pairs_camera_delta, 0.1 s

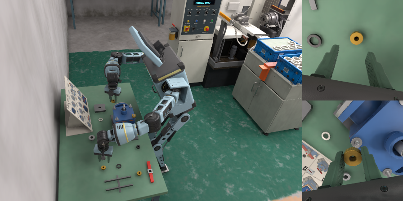R -282 1 1759, -7 77 63, 96 22 -16, 29. L -299 382 1510, -8 77 63, -99 -12 2, 46. Base. Camera 1357, 8 -77 -63

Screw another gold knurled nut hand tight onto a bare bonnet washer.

R: position x=+5 y=+2 z=-6 rotation rx=+0.0 ry=-0.7 rz=-0.4 grip=-29 | L: position x=-7 y=+22 z=+9 rotation rx=+0.2 ry=-4.2 rz=-2.8
